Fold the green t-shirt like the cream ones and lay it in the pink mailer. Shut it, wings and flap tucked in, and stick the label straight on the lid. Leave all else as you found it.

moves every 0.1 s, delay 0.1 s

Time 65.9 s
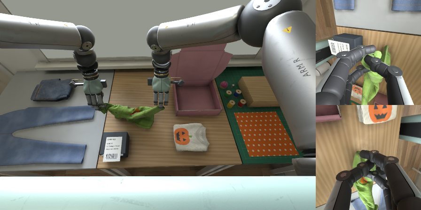C558 R501639342501594465501465406000t500503641i523493641m500517650r477493640e552534322 L430640341500594466499534594000t500500641i523505641m500484649r477504641e399530311 E500557

R501521516509500500500 L501521517509500500500e498521502
R502521517511500500500 L501521517511500500500t500485491r500502499e496519500
R502520518511500500500 L501520517511500500500e496521499
R501520519511500501500t500514491 L501520518511500500500e496521499
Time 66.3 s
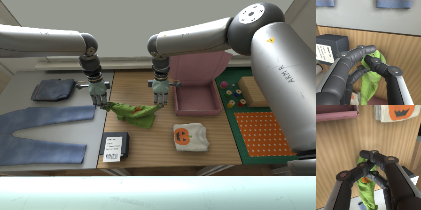C558 R501649350501597476501476403000t500503640i523493641m500517650r477493640e550539322 L430650349500597476499524597000t500500641i523505641m500484649r477505642e399538312 E500557

R501519519511500501500 L501519519511500500500
R502519519511500500500e499518500 L501518519511499500500m500524491
R501517518510500500500e497518501 L501516518510499500500
R502515518509500500500e496515499 L500515518509500500500i500501500
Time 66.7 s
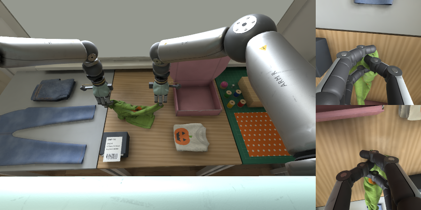C558 R501659359500600492501492400000t500503640i523493641m500517650r477493640e550545323 L430659358500600492499508600000t500500641i523505641m500484649r477505642e397545311 E500557

R501514519507500500500e492519499 L500514518507500500500r500502499
R501513519505500500500e490522498 L501512518505500500500
R501513517504500500500e488520497 L501512518504500500500
R501511517503500500500e485521496 L502511517503500500500
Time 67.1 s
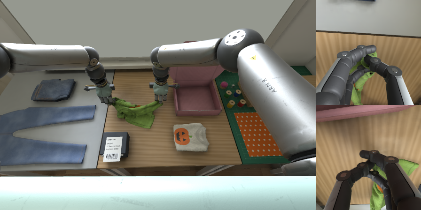C558 R501665368500600502501502400000t500503640i523493641m500517650r477493640e548552322 L430665367500600502498498600000t500499641i523506641m500484650r477505641e399550313 E500557

R501509517503500500500e484521495 L501509516503500500500t500485491
R501509515503500500500 L501509516503500500500
R502508515503500500500 L501508516503500501500
R501508515503500500500 L501508515503500500500m500525490
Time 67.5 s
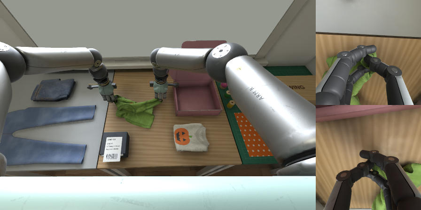C558 R501670376500600506501506400000t500503640i523493641m500517650r477493640e542560320 L430670375501600506499494600000t500499641i523506641m500484650r477505641e405554315 E500557

R501508515503500500500e475524488 L501507515503500500500
R501506513503500500500m500474490e473525486 L500506514i500501499
R501503507e480516490 L501503508502500500500
Re491507495
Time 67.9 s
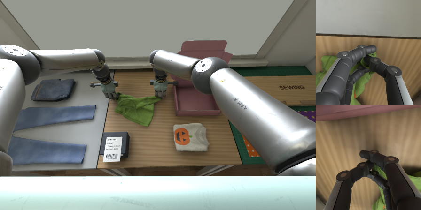C558 R501674383500600509501509400000t500503640i523493641m500517650r477493640e533568316 L430674382500600509499491600000t500499641i523506641m500484650r477505641e411559316 E500557

Ri500499499
hold
hold
L501499499
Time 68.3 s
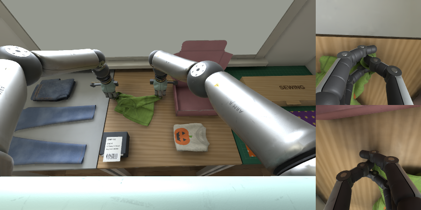C558 R501674384500600510501510400000t500503640i523492641m500517650r477493640e532569316 L430674383500599510499490599000t500499641i523507641m500484650r477505641e410559316 E500557

R503498497
R503498496
hold
hold
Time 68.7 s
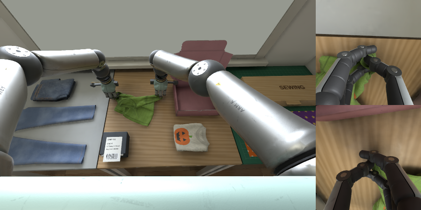C558 R501674384500600510501510400000t500503640i523492640m500517650r477493640e532568316 L430674383500599510499490599000t500499641i523507641m500484650r477505641e411559316 E500557

hold
R501500497t500513492i500501501r500500501 L499501499t500486491i500500501
R501502497t500502497i500510503m500484493r500509503 L497502499t500497497i500490504m500515494r500492503
Rt500480504i500525506m500502497r500525506 L498502498t500520503i500476506m500495497r500475505
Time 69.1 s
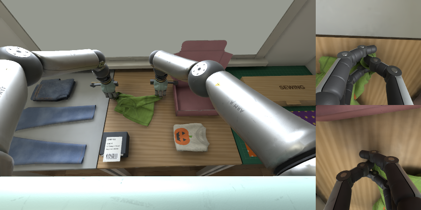C558 R501674384500600510501510400000t500503640i523492641m500517650r477493641e532569316 L429674383500599510499490599000t500499641i523507641m500484650r477505641e410559316 E500557

Rt500464505i500537505m500515497r500537505 Lt500534504i500463505m500484497r500462505
Rt500465504m500518497 Lt500534504i500469503m500481498r500467503
Rt500475502i500518501m500515499r500519501 Lt500526501m500484499r500478500
Rt500488500i500509500m500506500r500509500 Lt500513500i500489499r500491499
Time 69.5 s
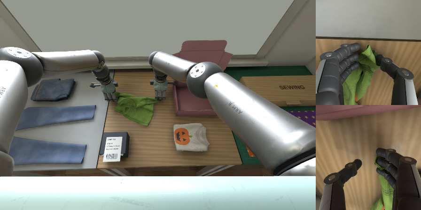C558 R501675384500600510501510400039t500473645i523527647m500529647r477527647e531570315 L429675383500599510499490599041t500528645i523472647m500469647r477470647e410559316 E500557

Rm500502500 Lm500497500
Li500497500r500499500
Li500499500
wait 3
R503498496t500502500i500498500m500498500r500498500 L500498499
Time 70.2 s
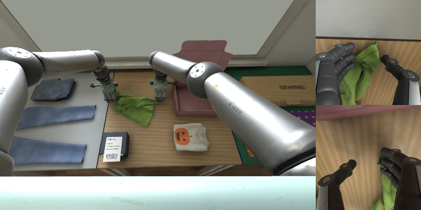C558 R501675384500600510501510400050t500465645i523533647m500533647r477533647e531570315 L429675383500599510499490599055t500537645i523464647m500464647r477464646e410559316 E500557

R504492494i500499500m500499500r500499500 L494494499
R506484493t500507499i500497500m500497500r500497500 L489489499e494500498
R505479491t500501500i500499500m500499500r500499500 L488486498e492499499
R503478489499500500500t500504499i500497499m500497499r500497499 L491484498499500500500
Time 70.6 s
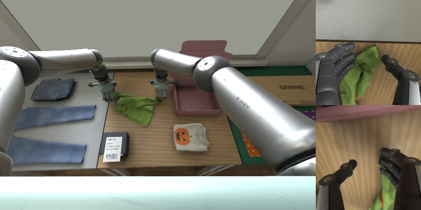C558 R502672383500599510501510401047t500467645i523532647m500532647r477531647e537565318 L426673383500599511499489599055t500537645i523464647m500464647r477464646e408559315 E500557

R501478487498500500500t500499500i500499500m500499500r500499500 L495482498498500500500
R500477485497500500500r500501500 L499479497497500501500
R498479483496500501500r500501500 L502478495496500501500
R496480481496500501500 L503477494496500500500
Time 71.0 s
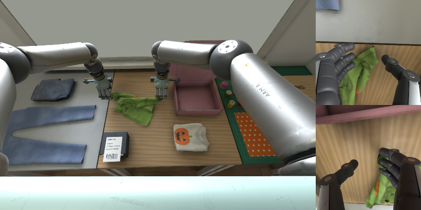C558 R502663378500600508501508400044t500469645i523530647m500531646r477530646e546557321 L423666382500600508499492600055t500537645i523464647m500464647r477464646e406554315 E500557

R496481481496500500500 L502478492497500500500
R493484480496500500500 L502478491497500500500
R493487481497500500500 L502480492497500500500
R493489482497500500500 L503483493497500500500
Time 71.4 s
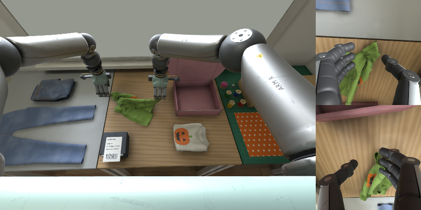C558 R500655371500600503501503400045t500468645i523530647m500531647r477530646e550551322 L424657380500600503499497600055t500537645i523464647m500464647r477464646e404549315 E500557

R497493489 L503489495
hold
hold
hold
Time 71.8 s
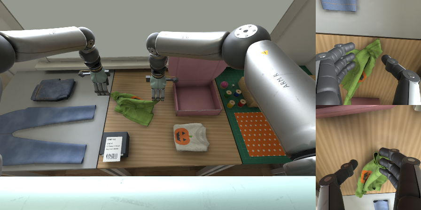C558 R498652366500600500501500400044t500468645i523530647m500531647r477530646e550549323 L425652378500600500499500600055t500537645i523464647m500464647r477464646e403546315 E500557

hold
hold
R500500499
hold
hold
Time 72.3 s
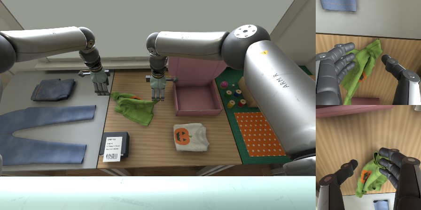C558 R498652366500600500501500400044t500468645i523530647m500531647r477530646e550549323 L425652378500600500499500600055t500537645i523464647m500464647r477464646e404546315 E500557

R501499499
hold
Ri500501500
Rt500493503i500510502m500506502r500511502
Rt500479504i500530502m500520503r500530503
Rt500465502i500549496m500534501r500554493
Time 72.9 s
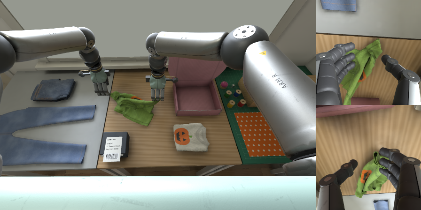C558 R497652366500600500501500400047t500467645i523533647m500532647r477533647e550550323 L425653378500600500499500600055t500537645i523464647m500464647r477464646e404546315 E500557

Rt500466499i500556484m500533499r500553486
Rt500473496i500542481m500524497r500541482
Rt500485496r500520488
Ri500510492r500511492
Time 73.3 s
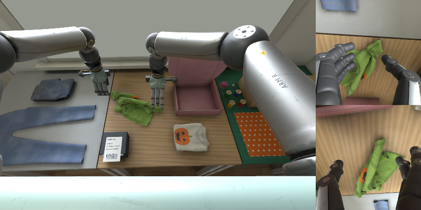C558 R497652366500600500501500400119t500432647i523592637m500569648r477592637e550550323 L425653378500600500499500600055t500537645i523464647m500464647r477464646e404546315 E500557

Rm500502499
hold
hold
hold
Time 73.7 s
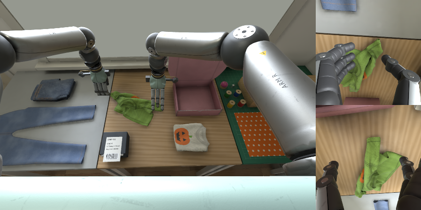C558 R497652366500600500501500400126t500425645i523602630m500574647r477602630e550550323 L425653378500600500499500600055t500537645i523464647m500464647r477464646e404546315 E500557

Lt500501500i500499500m500499500r500499501
Lt500508503i500489501m500492502r500487502
Lt500520504i500463499m500479503r500471501
Lt500530502i500453494m500472501r500445488
Lt500532497i500454486m500471497r500450483
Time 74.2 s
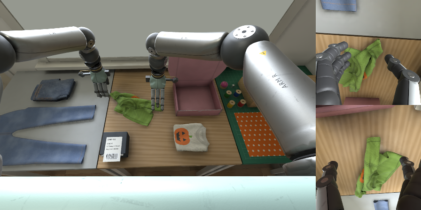C558 R497652366500600500501500400126t500424645i523602630m500574647r477602629e550550323 L425653378500600500499500600081t500549648i523441648m500450650r477443649e404546315 E500557

Lt500521496i500467483m500481497r500465483
Li500481488r500484489
Lt500505498i500490493m500496499
Lt500503499
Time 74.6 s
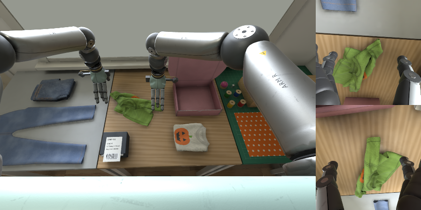C558 R497652366500600500501500400126t500424645i523602630m500574647r477602629e550550323 L425653378500600500499500600126t500573646i523401632m500427647r477399631e404546315 E500557

R500499498t500503500m500498500 L501498498500499500500t500499500i500498498m500502500
R499499495500502500500t500507500m500494500 L501498498500496500500t500494500m500506500r500499499
R497499491500503500500t500509500m500491500 L501499498500494500500t500491500m500509500
R497499490500503500500t500510500m500490500 L501499498500493500500t500489500m500510500
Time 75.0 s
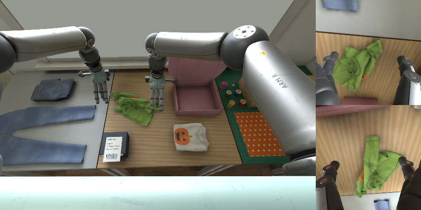C558 R497652365500600500499500400122t500429645i523602630m500569647r477602629e550550322 L425652378500600500495500600122t500571645i523398629m500431647r477398629e403546315 E500557

R497500490500503500500t500510500m500490500 L501499498500492500500t500491500m500510500
R496500490499503500500t500508500m500490500 L501499498499492500500t500492500m500510500
R496500490499503501500t500507500m500489500 L501500497499492500500t500494500m500511500
R496501490500503501500t500506500m500489500 L502499497500491500500t500494499m500511499
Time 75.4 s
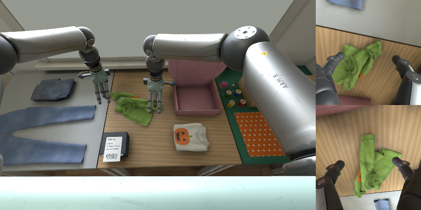C558 R495653362500600499495499400099t500440645i523602630m500556647r477602629e550550323 L425652378501600499483501599098t500560646i523397629m500444647r477397629e403547315 E500557

R496501489500503500500t500506500m500489500 L502499497500491500500t500494499m500511500
R496501489499504500500t500507500m500489500 L502499496500491500500t500493499m500511500
R496502489499504500500t500508500m500489500 L502500496500490500500t500492499m500511500
R496502489499504500500t500509500m500488500 L503500496500490500500t500492500m500512500
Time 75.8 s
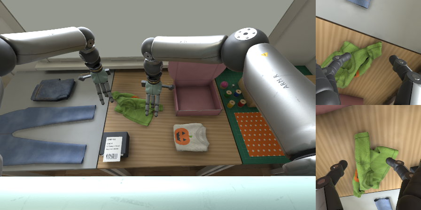C558 R493653358500600499490499400081t500446645i523602629m500545647r477602629e551551323 L425653377501600499471501596081t500554645i523397629m500455647r477397629e403548314 E500557

R495502489499504500500t500509500m500488500 L503500495500490500500t500491500m500512500
R495502489500504500500t500509500m500488500 L503500494500489500500t500491500m500512500
R496503489500504500500t500509500m500488500 L504500494500488499500t500491500m500512500
R496503489499505501500t500508499m500494499 L504500494499488499500t500491500m500505500
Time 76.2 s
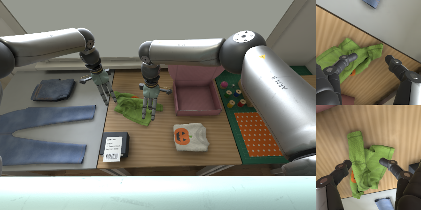C558 R490655353500600498484498401055t500456646i523602629m500529647r477602629e550553322 L426653375502600499454501589055t500544645i523397629m500471647r477397629e401549313 E500557

R496504489499505501500t500509499m500495499 L504501494499488500500t500490500m500505500
R496504489500504500500t500510500m500497500 L504501494500488500500t500489500
R496504489500504500500t500512500 L505502493500488500500t500488500
R495504490499505500500t500509500m500499500 L505502492500488500500t500498500m500502500
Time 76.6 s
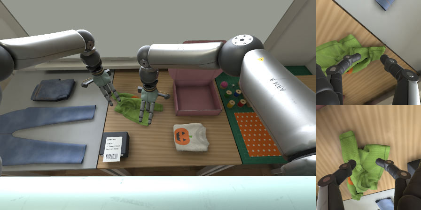C558 R488657349499600497477497403038t500466645i523602629m500523646r477602629e550555322 L428654373503600499439503579038t500533645i523397629m500477647r477397629e399551312 E500557

R496504490499505500500t500507498i500498502m500488496r500499501 L505502492499488500500t500493498i500502502m500513496r500503502
R497505490499505500500t500501500i500501500m500499500r500500499 L506501492499488499500t500498500i500500501m500501500r500500501
R497505491499504500500t500503500m500502501 L506502492500488500500t500495500m500497501r500499499
R497505492500503501500t500505499i500499500m500497499r500499500 L505503491500488500500
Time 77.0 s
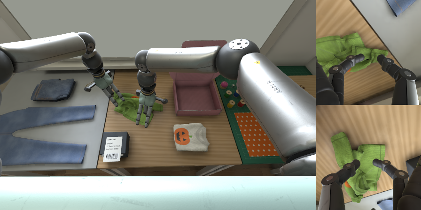C558 R486659345499600495469495405026t500473644i523602629m500518645r477601630e549557322 L430656370503600498425504566027t500527644i523398629m500483645r477399630e398553312 E500557

R497505492500502501500t500502500i500500499m500504500r500501499 L505502491500488499500t500495499i500502501m500506498r500501501
R498506492t500501501i500502498m500503501r500500501 L505503492500488500500t500498500i500500499m500499500r500499500
R497506493t500500501i500502498 L506503492499489500500i500499499
R498507493r500501500 L506503492499489500500
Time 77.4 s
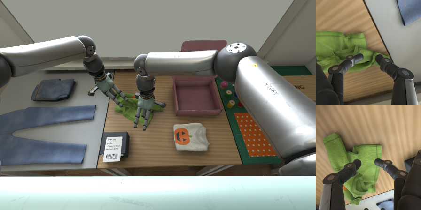C558 R484662342498600495467495406027t500476645i523599632m500521646r477603629e549560322 L432657367504600499415504552024t500524644i523399630m500481646r477398629e396555310 E500557

R498508494i500503498 L506503493500489500500
R498509493i500503498 L506503492500490500500e500502499
R499508494i500504496 L505503492500491499500
R499508495 L505504493500493499500
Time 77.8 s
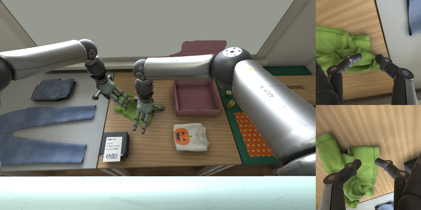C558 R483666340498600495467495406028t500476645i523601631m500522647r477602630e548563321 L434659364504600498407505538027t500524645i523397629m500479647r477397629e395557309 E500557

R499508495i500503497 L506507493500495500500
R499508495 L507510493
R499508496 L508514491
R499508496 L508518490
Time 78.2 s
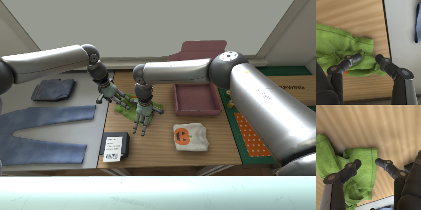C558 R482670338498600495467495406028t500476645i523600632m500522647r477601630e547565320 L436663362505600499405505532027t500524645i523397629m500479647r477397629e395559309 E500557

R500507496 L508519491
R500507496i500504496 L508520491
R500507497 L507517492
R500506498 L504512495
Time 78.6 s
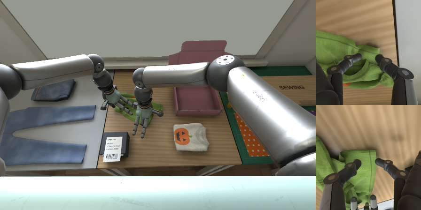C558 R481673337498600495467495406028t500476645i523600631m500522647r477601630e546567320 L439671359505600499405505532027t500524645i523397629m500479647r477397629e396564309 E500557

R501505499 L502506498
R501506499 L501505499
R501506499 L501506499
R501506499 L501506499
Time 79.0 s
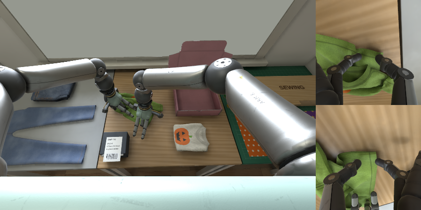C558 R481676337498600495467495406028t500476645i523600631m500522647r477601630e545569319 L440676358505600499405505532027t500524645i523397629m500479647r477397629e397567309 E500557

R501506499 L501506499
R501506499 L501505499
R501504499 L500504499
R501504498
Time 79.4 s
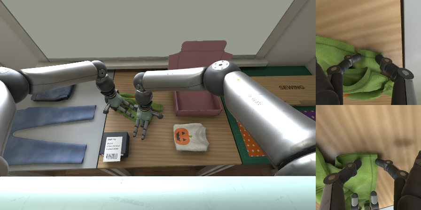C558 R481679337498600496467495406027t500477645i523600631m500522647r477601630e544571319 L440678358505600499405505532027t500523644i523397629m500479647r477397629e398568309 E500557

Lt500501501
hold
R501503498499500500500
Rt500501501i500503498m500498500r500501499 Lt500500501m500502500
Rt500502499i500502498m500494498 Lt500498500i500501501m500505499r500501501
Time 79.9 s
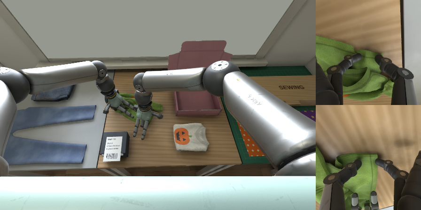C558 R481679338498600496467496406027t500477644i523600631m500522647r477601630e543571319 L440678358504600499405504532026t500523644i523397629m500479647r477397629e398568309 E500557

Rt500507498i500499501m500488496r500498502 Lt500493498i500505504m500513496r500505504
Rt500510497i500494505m500485494r500495504 L501502498t500489497i500506505m500518493r500506505
Rm500489496r500493506 Li500506505r500506505
Rt500510497i500494505m500487495r500493505 Lt500491498i500506505m500511496r500506505
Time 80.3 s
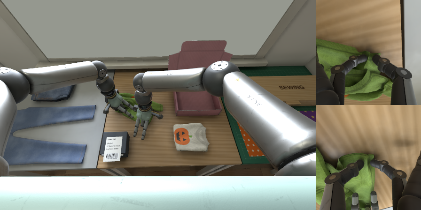C558 R481679337498600496467496406007t500484642i523598633m500509642r477598634e543571318 L440679358504600499405505532005t500515642i523402633m500493642r477402633e398568309 E500557

Rt500508498i500494505m500491497r500494505 Li500506505m500505499r500506505
Rt500508498i500493505m500491497r500494504 Li500507505r500507505
Rt500508498i500495503m500491497r500494504 Lt500495499i500507504m500506499r500506504
Rt500512496i500497502m500486493 Lt500490497i500506504m500512495
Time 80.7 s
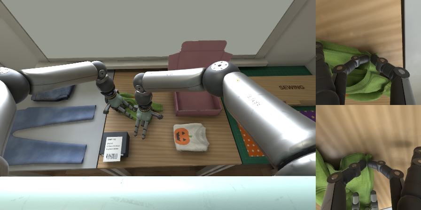C558 R481679337498600496467495406000t500487642i523591639m500505642r477590639e543571318 L440679358505600499405505532000t500513642i523409639m500495642r477409639e398568309 E500557

Rt500513495i500496502m500484492r500496502 Lt500489496i500506504m500513494r500504502
Rt500517492i500495503m500478487 Lt500484493i500506503m500520489r500504502
Rt500518492m500476487r500497501 Lt500483492i500503501m500522488r500504502
Rt500519491i500496502m500475485r500496502 Lt500481491i500502501m500525485r500505502
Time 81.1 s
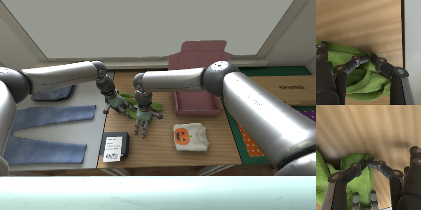C558 R481679337498600496467495406000t500488642i523586641m500505642r477585642e544571318 L440679358505600499405505532000t500512643i523416643m500495642r477414641e398568309 E500557

Rr500495502 Lt500480490i500503501m500526484r500505502
Ri500497501m500474484r500495502 Li500504502r500505502
Rt500519490i500497501r500496502 Lr500504502
Ri500497501 Li500503501
Ri500497501
hold
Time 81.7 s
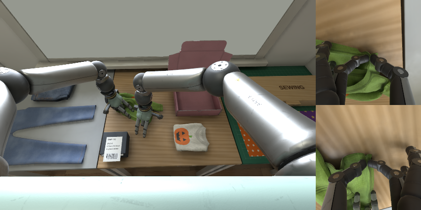C558 R481679337498600496467495406000t500488643i523579644m500505642r477578645e544571318 L440679358505600499405505532000t500512643i523423645m500495643r477422645e398568309 E500557

hold
R501493499 L501493499
R502486499 L501485500
R502481500 L501480502
R502480500 L501479502
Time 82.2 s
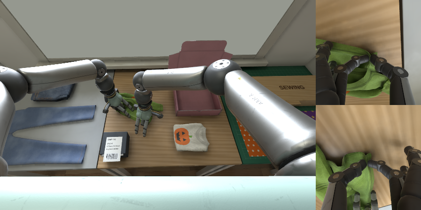C558 R481676337498600495467495406000t500488643i523578645m500505642r477578645e545569319 L440676358505600499405505532000t500512643i523423645m500495643r477422645e397567308 E500557

R502480500 L501479501
R503480500 L502479502e501487504
R502479500500501501500 L502478503500502500500
R503478501500503501500e508486503 L503478504501504500500
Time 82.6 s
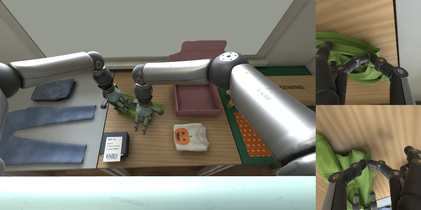C558 R482669337498600495467495406000t500488643i523578645m500505642r477578645e547565320 L440668359505600499405505532000t500512643i523423645m500495643r477422645e396562309 E500557

R503477501500504502500 L504477505502505500500
R503476501500505503500 L504476506503506499500
R504476500500506504500 L505476506503507499500
R505474501500506504500 L506474508503508500500
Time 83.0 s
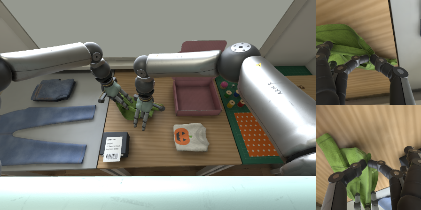C558 R483659338495600496462494408000t500488643i523578645m500505642r477578645e552559322 L441658362506600501408505539000t500512643i523423645m500495643r477422645e395556309 E500557

R505474501500506503500 L508474509503508500500
R504472501500506504500 L509473510503508499500
R504471501500507504500e516482501 L509473510503508499500
R505472500500507504500e515477501 L509473509503508500500
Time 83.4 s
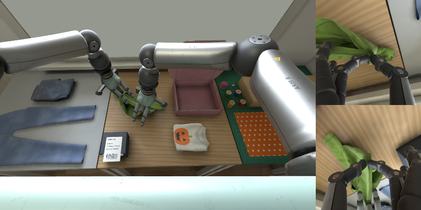C558 R484647339489599497454492411000t500488643i523578645m500505643r477578645e560555323 L444647366507600505413504550000t500512643i523423645m500495643r477422645e395551310 E500557

R503470500501507504500e515478499 L509472509503509500500
R503470500500507504500e513479499 L510471509503509499500
R503470500500507504500e513478498 L509471508503508499500e505478503
R502471500499506505500e513482498 L508471507504507499500e505474501
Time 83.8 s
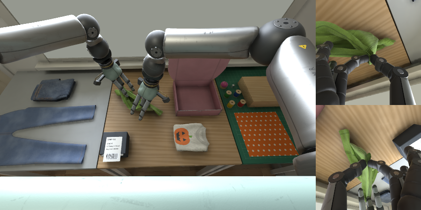C558 R485635340483599499445489417000t500488643i523578645m500505643r477578645e567545323 L448635371509599508421502561000t500512643i523423645m500495643r477422645e396545311 E500557

R502470499498507505500 L508470506504507499500e503480500
R501470498498507504500 L507471505504507498500
R501471498498506504500 L507472504504506498500
R501473498498506504500 L506472504504505499500
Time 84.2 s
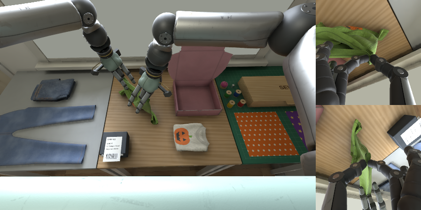C558 R485622340476597499438484423000t500488643i523578645m500505643r477578645e572538322 L451622374512598513428500569000t500512643i523423645m500495643r477422645e396535310 E500557

R501473498498507504500 L507473504503505499500
R501474498498507504500 L507473504503506498500
R501475498498506504500e509486496 L507475503503505498500
R501476497498505504500e508480495 L506476503503505499500e503484498
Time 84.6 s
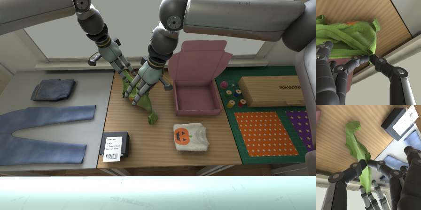C558 R485610340471596499432478430000t500488643i523578645m500505642r477578645e578535320 L454611376516597517434498575000t500512643i523423645m500495643r477422645e395531309 E500557

R501477497498505504500e508485495 L506476502503505499500e505480498
R500478497498505503500 L506477502503504499500e504484498
R500478498498505503500 L505479502503504499500
R501479498499505503500 L505479502503505499500
